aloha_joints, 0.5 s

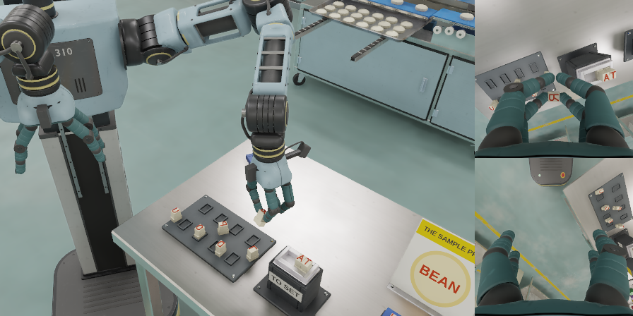R joints 112 10 -83 85 111 -102 -12, 411 27 316, 0 0 -100, 0 100 0, 112, tips 19 -66 131, 19 66 131, -19 66 131, -19 -66 131. L joints -37 118 27 100 -76 71 38, 480 399 157, 9 6 -99, 97 23 10, 1, tips 19 10 129, 19 -6 128, -19 -15 131, -19 15 131. Torso joints 727. Base. Camera 1083 154 813, -75 21 -63, 26 96 2
[-0.646, 2.060, 0.476, 1.751, -1.322, 1.233, 0.663, 0.01, 0.019, 0.010, 0.129, 0.019, -0.006, 0.128, -0.019, -0.015, 0.131, -0.019, 0.015, 0.131, 1.959, 0.182, -1.446, 1.485, 1.942, -1.787, -0.202, 1.00, 0.019, -0.066, 0.131, 0.019, 0.066, 0.131, -0.019, 0.066, 0.131, -0.019, -0.066, 0.131, 0.727, 0.000, 0.000, 0.000]

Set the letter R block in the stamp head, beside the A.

[-0.766, 2.183, 0.502, 1.668, -1.597, 0.978, -0.163, 0.00, 0.019, 0.011, 0.129, 0.019, -0.006, 0.127, -0.019, -0.006, 0.127, -0.019, 0.006, 0.127, 1.959, 0.181, -1.446, 1.486, 1.942, -1.787, -0.201, 1.00, 0.019, -0.066, 0.131, 0.019, 0.066, 0.131, -0.019, 0.066, 0.131, -0.019, -0.066, 0.131, 0.727, 0.000, 0.000, 0.000]
